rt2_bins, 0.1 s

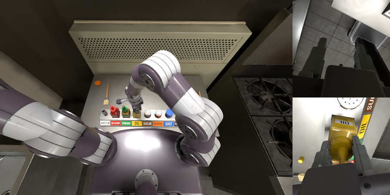R 310 67 998, 0 0 -100, -94 -33 0, 37. L 168 456 1073, 0 -1 -100, 26 -97 1, 49. Base. Head 0 60. Camera 7 2 1684, 50 0 -87, 0 -100 0

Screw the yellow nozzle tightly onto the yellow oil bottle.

0 128 128 128 128 128 89 255 128 128 128 128 128 128 121 128 128 128 128 128
